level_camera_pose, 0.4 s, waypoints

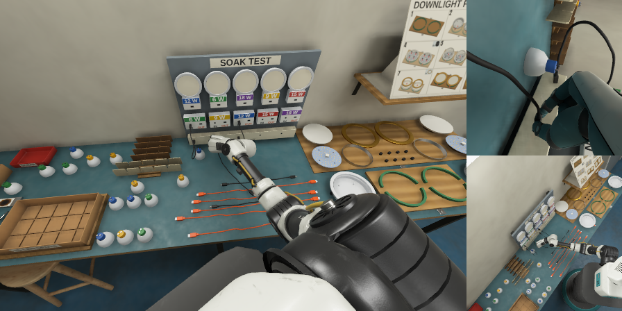R -80 664 632, -10 55 83, -99 -1 -12, 0, tips 16 37 124, 16 58 126, 7 45 63, -10 43 56, -22 42 51. Base. Head -36 50. Camera 717, 0 77 64, 100 0 0
R480666408490555583401499488000t500500500i500500500m500500500r500500500l500500500 B500500500 E500500

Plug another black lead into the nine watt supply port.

Rt502508498i501491497l501499501
